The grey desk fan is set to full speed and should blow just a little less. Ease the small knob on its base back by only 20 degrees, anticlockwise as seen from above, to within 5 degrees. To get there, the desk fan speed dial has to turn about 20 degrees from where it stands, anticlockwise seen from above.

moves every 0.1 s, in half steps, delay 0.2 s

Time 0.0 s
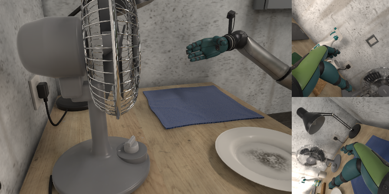C522 R552530441467498406408521532096t515488623i521606624m504606625r487607622l472604602e659573455 L550529281418497557557507582096t515512623i521394624m504394625r487393622l472396602e680570280

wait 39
Ri499500500m500495500r500499500
Ri497500500m500471496r500482501l500495503
Ri495500500m501446477r501452490l503467506
Ri495500500m502446460r502437461l507440489
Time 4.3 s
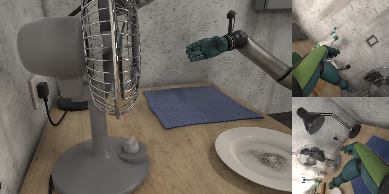C522 R552530441467498406408521532096t515488623i521606624m504605625r487606622l472604602e659573455 L550529281418497557557507582096t515512623i521394624m504394625r487393622l472396602e680570280

Rm502467455r502455449l507442460
Rm501489470r502481459l502469454
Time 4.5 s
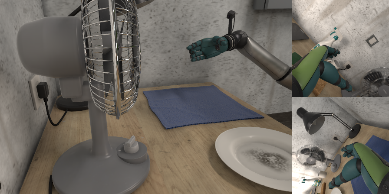C522 R552530441467498406408521532088t515488623i518605624m504577620r488586622l472595607e659573455 L550529281418497557557507582096t515512623i521394624m504394625r487393622l472396602e680570280

Rr501497482l501494468
Rr500499496l501500491
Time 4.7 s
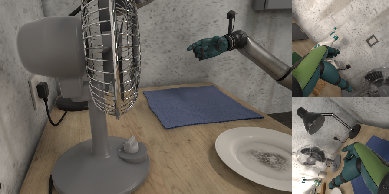C522 R552530441467498406408521532072t515488623i516605624m506546588r489542588l478545593e659573455 L550529281418497557557507582096t515512623i521394624m504394625r487393622l472396602e680570280

Rr500500495l501500496
hold
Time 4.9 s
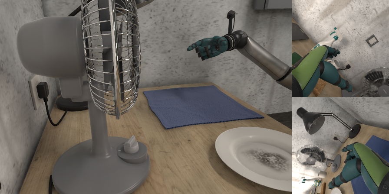C522 R552530441467498406408521532072t515488623i515605624m506544576r490540571l478539564e659573455 L550529281418497557557507582096t515512623i521394624m504394625r487393622l472396602e680570280

R496502492503502500500t500504501i500490501
R482506471511506496500t500510502i500485502
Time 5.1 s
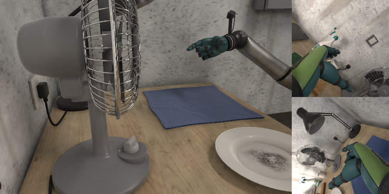C522 R552530441467498406408521532072t515488623i515605624m506544575r490540570l479538562e659573455 L550529281418497557557507582096t515512623i521394624m504394625r487393622l472396602e680570280

R467512448517510491500t500511501i500484501
R455516428524514489500t500513500i500487500
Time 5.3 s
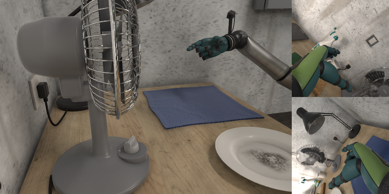C522 R552531441466499406408520533070t515488623i515603624m506544575r490540567l479539560e659573454 L550529281418497557557507582096t515512623i521394624m504394625r487393622l472396602e680570280

R449516416527518488500t500510500i500495500e454506468
R447514409530518488500t500511500i500495500e439508454
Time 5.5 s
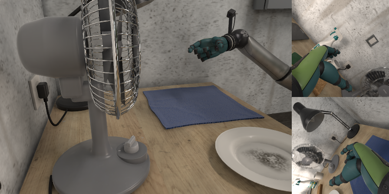C522 R548532436463506407410521537056t515496625i515591625m506544575r490540566l479539560e657573454 L550529281418497557557507582096t515512623i521394624m504394625r487393622l472396602e680570280

R447514409530518488500t500506500i500492500m500500499r500500499l500500499
R446514411531518486500t499500500i500499500r500500499l500500499e428498453
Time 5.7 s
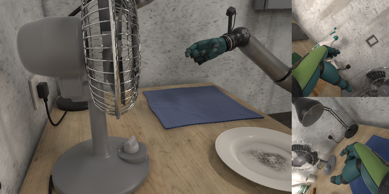C522 R542534427458517411413521545046t515503624i515585625m506544575r490540566l479539560e652573451 L550529281418497557557507582096t515512623i521394624m504394625r487393622l472396602e680570280

R445514408531520486500t500502500i500501500r500501500l501500500e424484480
R447516412531520486500i500503500r500500501l500500501e421476494
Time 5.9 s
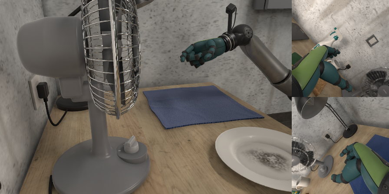C522 R536536417454528416417520552040t515509625i515583625m506544575r490540566l479539560e645574446 L550529281418497557557507582096t515512623i521394624m504394625r487393622l472396602e680570280

R446518411531518486500e411468490
R446518411530518488500e403458490
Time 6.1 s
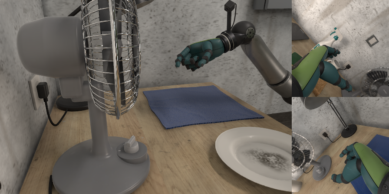C522 R530538407450540423422517560040t515508625i515583625m506544574r490540566l479539559e637573443 L550529281418497557557506582096t515512623i521394624m504394625r487393622l472396602e680570280

R444518410530518488500e395444488
R444520410531518486500e391432480
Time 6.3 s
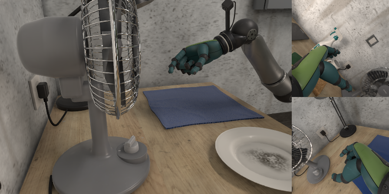C522 R524541398447551432427514567038t515510625i515583625m506544574r490540567l479539560e627569442 L550529281418497557557506582096t515512623i521394624m504394625r487393622l472396602e680570280

R443522411528516487500r500500499e395426468
R445526415523512490500e420438447
